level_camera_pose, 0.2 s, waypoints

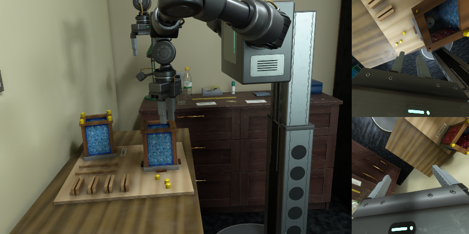R -139 92 1442, 0 100 0, -66 0 -75, 110. L -40 273 973, 0 100 0, 58 0 81, 32. Base. Camera 488, -1 27 96, 100 5 0
R465523610500600500434500425110 L490568493500600500558500581032 B500500500

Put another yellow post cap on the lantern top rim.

L489574485500600500571500570032
